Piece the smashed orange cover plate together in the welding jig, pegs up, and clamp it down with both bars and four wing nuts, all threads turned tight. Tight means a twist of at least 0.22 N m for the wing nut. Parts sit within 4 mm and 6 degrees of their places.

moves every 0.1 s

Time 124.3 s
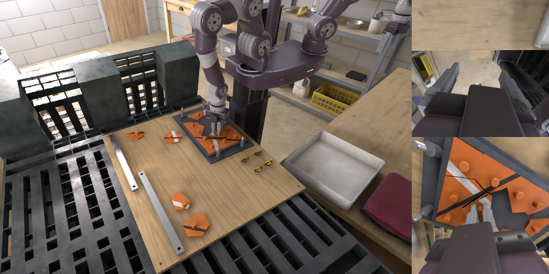C541 R509686468499600500409500541015e500560464 L718623545500600500413500451094e666521544

R500501501
R500502501
R500502502499500500500
R500503502
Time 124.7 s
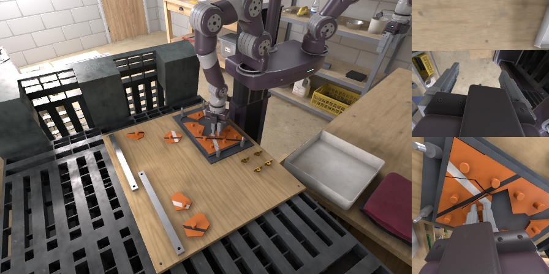C541 R509687468499600500409500541015e500561463 L718623545500600500413500451094e666521544

R500505502
R501504501
R502502500
R501501500
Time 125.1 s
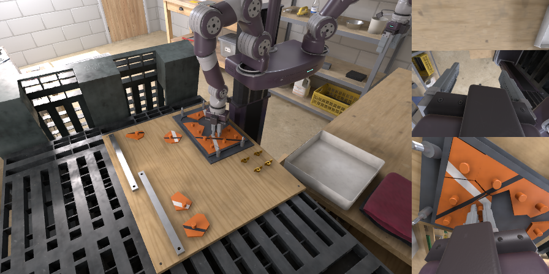C541 R509688468499600499409500541015e500563463 L718623545500600500413500451094e666521544

R501501501
R500501501
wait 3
R500500502500500500510
R500500502500500500508
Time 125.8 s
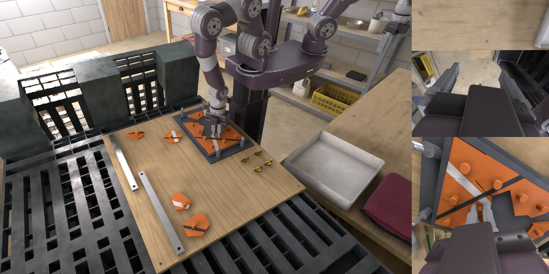C541 R509689467499600500409500541015e500563462 L718623545500600500413500451094e666521544

hold
hold
hold
hold
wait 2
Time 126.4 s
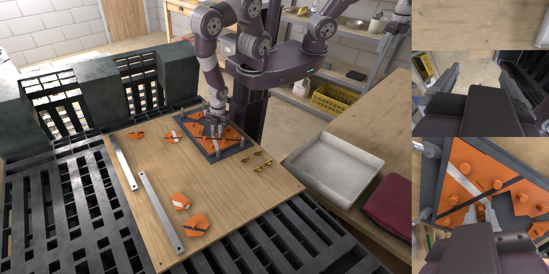C541 R509688467500600499409500541023e500563462 L718623545500600500413500451094e666521544

R500492502
R500482501
R499475497
R498472492499500500500
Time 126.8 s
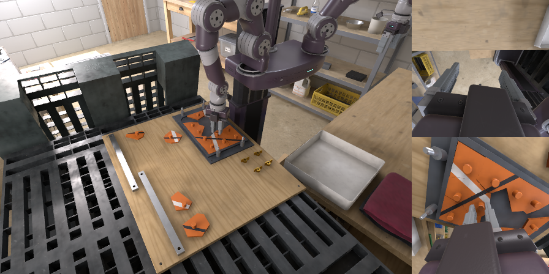C541 R509682467499600499409500541023e502556463 L718623545500600500413500451094e666521544

R496479482499501500500
R494489472498502500500
R492496459498503501500
R490499450497504501500
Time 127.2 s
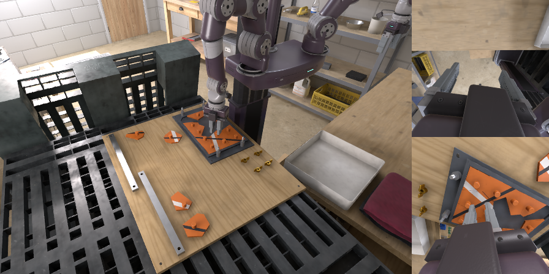C541 R507676455498600498410499543023e509549459 L718623545500600500413500451094e666521544

R490500442496505501500
R489500440496505501500
R490500446496504501500
R492500455497503501500
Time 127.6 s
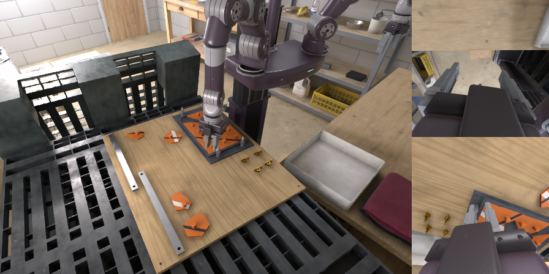C541 R501676430496600494413500549023e512550446 L718623545500600500413500451094e666521544

R494501461497503501500e498507467 Le497498494
R495501465497503501500e498508470 Le497498494
R495501468497502501500e502510478
R495501470497502501500
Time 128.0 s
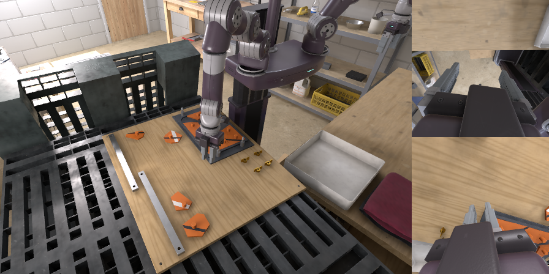C541 R498676414494599492415500553023e511551436 L718623545500600500413500451094e667521544

R495500470497502501540
R493499462497503501540
R491499448497504502530
R489500438496505502500
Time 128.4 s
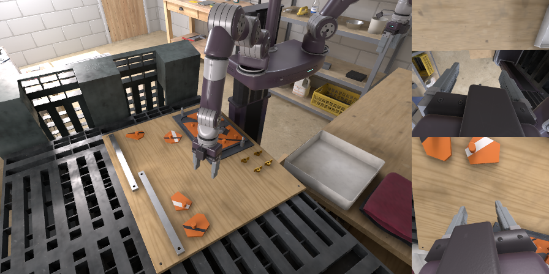C541 R494676397492599488418500557066e514555431 L718623545500600500413500451094e667521544

R488500436496505502500
R489499438496505502500
R490498444496504503500
R492498453497503503500
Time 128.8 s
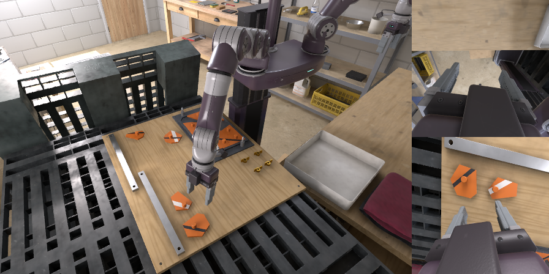C541 R489676370488598485422500562066e516567424 L718623545500600500413500451094e667521544

R493499463497503502500
R495499474
R497499485498501501500
R498499494
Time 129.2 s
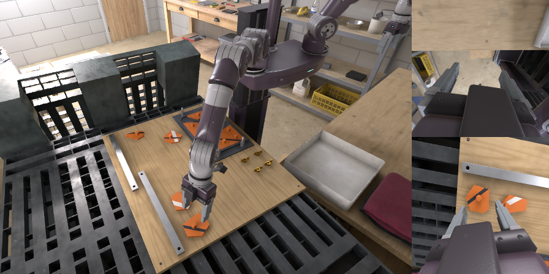C541 R486676357486598484424500565066e517578421 L718623545500600500413500451094e667521544

hold
hold
hold
hold
R500511501499501500464
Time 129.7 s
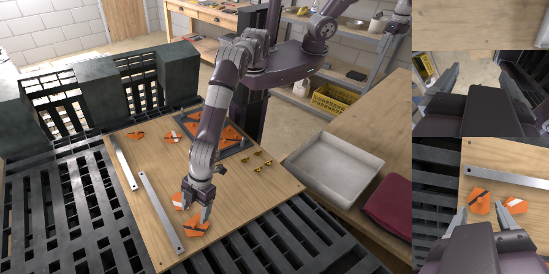C541 R486676357485597483424500565066e517579421 L718623545500600500413500451094e667521544

R498522499
R498525499
R498520500
R499517501
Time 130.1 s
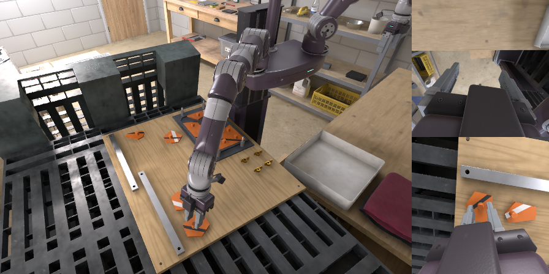C541 R484685354485598483424500565030e517590420 L718623545500600500413500451094e667521544

R500514503
R501508504
hold
hold
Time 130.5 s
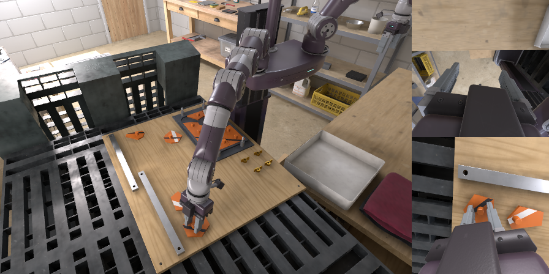C541 R484689354485597483424500565030e517596420 L718623545500600500413500451094e667521544

R502498505500500500470
hold
hold
hold
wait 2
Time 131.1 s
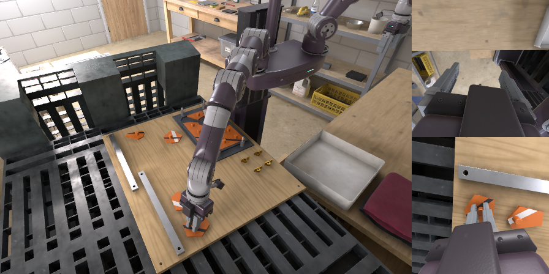C541 R484689354485598483424500565015e517596420 L718623545500600500413500451094e667521544

R502489510499503500500
R502478515499507500500
R504467525500514500500
R506462536501521500500
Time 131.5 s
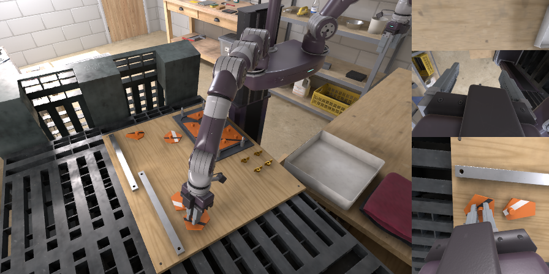C541 R485682358484597483432501573015e517582421 L718623545500600500413500451094e667521544

R508466548501529500500
R510475559501536500500
R512487568501541499500
R513495574501545499500
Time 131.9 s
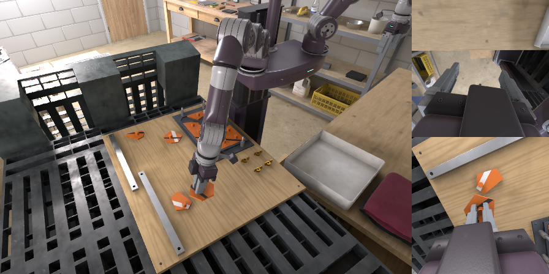C541 R489671381479597492474502596015e519559427 L718623545500600500413500451094e667521544

R513500577501546496500
R514500577501547493500
R515500577501547490500
R515500577501547489500
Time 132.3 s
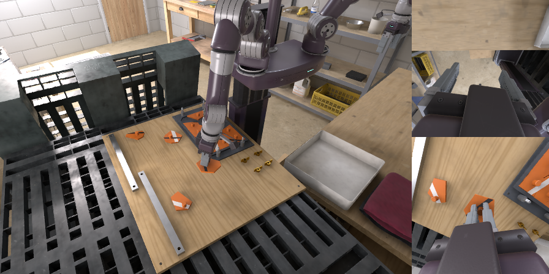C541 R496671411487599504540502592015e517549435 L718623545500600500413500451094e667521544

R515501577501546488500
R516501576502546489500
R517501575503546492500
R517501573505545496500
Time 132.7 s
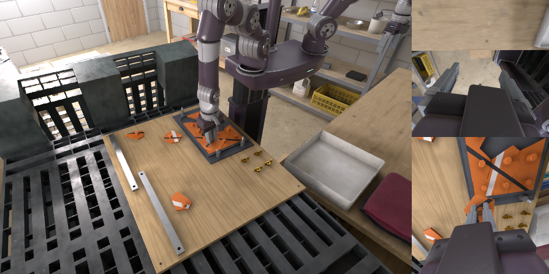C541 R503671442506600507588491547015e506545446 L718623545500600500413500451094e667521544

R517501566506541498500e483505524 Le497499495
R518502558505536499500 L501501502
R519505555506534502500
R518511556511536506500
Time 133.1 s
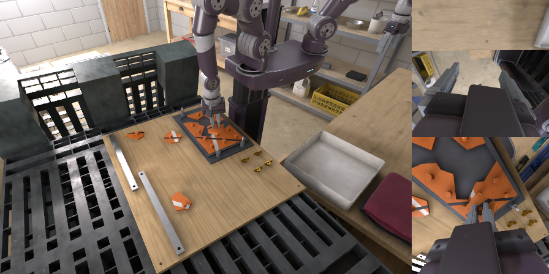C541 R509671467512599509599489494015e501545462 L718623545500600500413500451094e667521544

R517518556514536508500
R513526549511530506500
R510528539505523503500
R508524527501516501500
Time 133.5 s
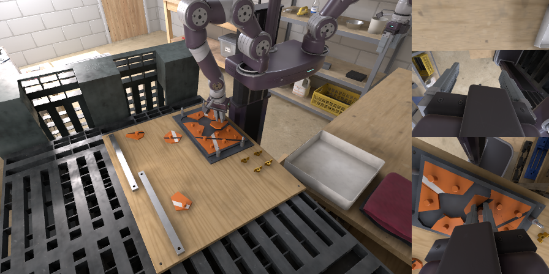C541 R515681486511598518587499451015e489559469 L718623545500600500413500451094e666521544

R505516518500510500500
R503508509
hold
hold
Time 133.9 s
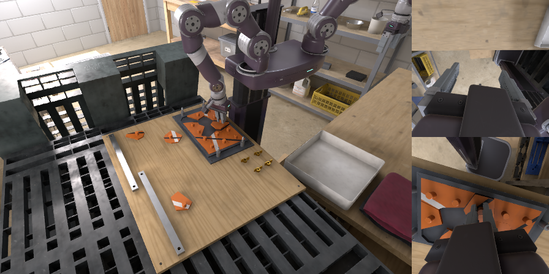C541 R516685490513598517582499443015e485564474 L718623545500600500413500451094e667521544

hold
hold
hold
R500500503
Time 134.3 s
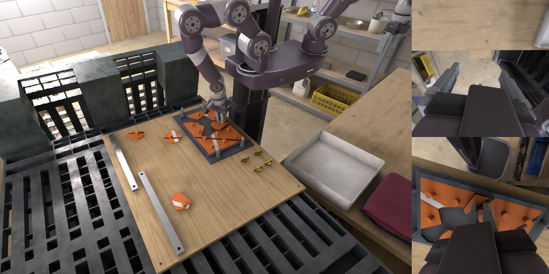C541 R516685490513598517582499443015e485564474 L718623545500600500413500451094e666521544

hold
hold
hold
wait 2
R500501503
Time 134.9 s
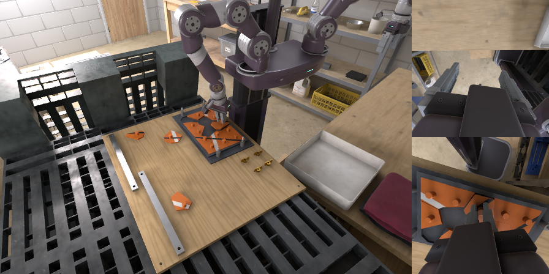C541 R516685490513598517582499443015e485564474 L718623545500600500413500451094e667521544

hold
hold
R500501502501500501500
R500503503
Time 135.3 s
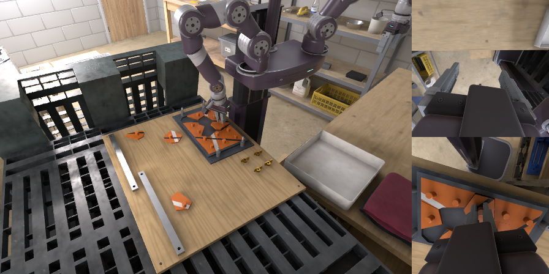C541 R516685490512598517582500443015e485565474 L718623545500600500413500451094e667521544

R500505503
R500507503
R501506503
R502503503
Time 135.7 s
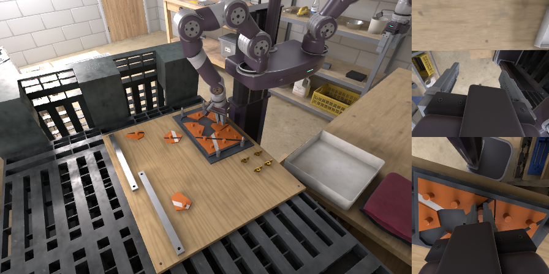C541 R516688490512598518582500443015e485568473 L718623545500600500413500451094e666521544

R502501502
R501501502
hold
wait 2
R500501502500500500510
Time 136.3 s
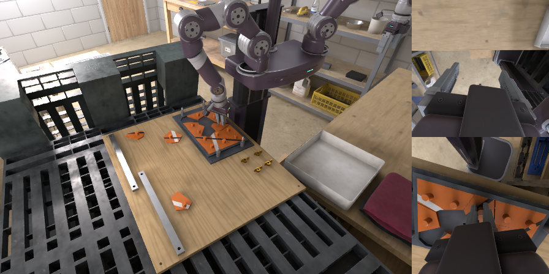C541 R516688490512598518582500443015e485568473 L718623545500600500413500451094e667521544

R500501502500500500508
hold
hold
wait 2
R500492503
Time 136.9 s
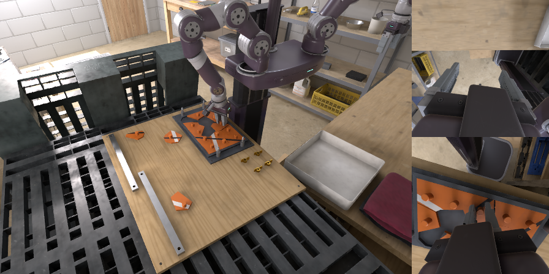C541 R516688490512598518582500443023e485568473 L718623545500600500413500451094e666521544

R499483502
R496475501
R491473500499500500500
R480481499497501500500
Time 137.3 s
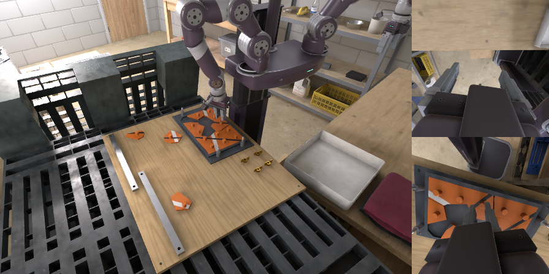C541 R514679490512598517582500443023e488557475 L718623545500600500413500451094e667521544

R470491497495501500500
R461498495492501500500
R457500493488502499500
R453500493489502500500
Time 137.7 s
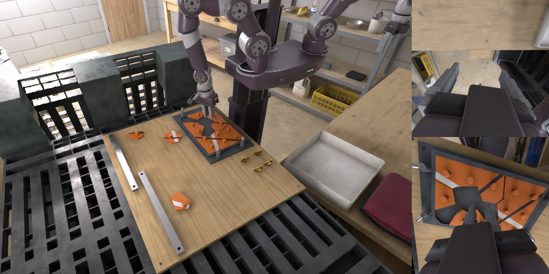C541 R499677487512599506581493442023e487550485 L718623545500600500413500451094e666521544

R448499493495502502500e489500501 Le496498496
R443500491500502503500
R438502489505502504500
R433502488507502505540
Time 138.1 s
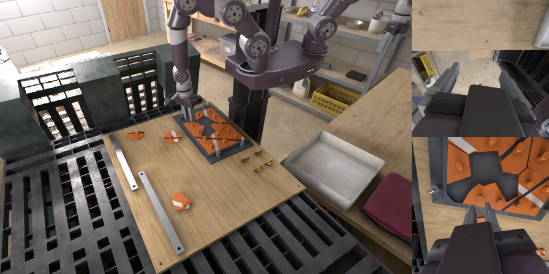C541 R475676484509599504580495440023e483551485 L718623545500600500413500451094e666521544

R432500489503502505540
R433499489499502505527
R433500489496502504500
R434500489496501504500
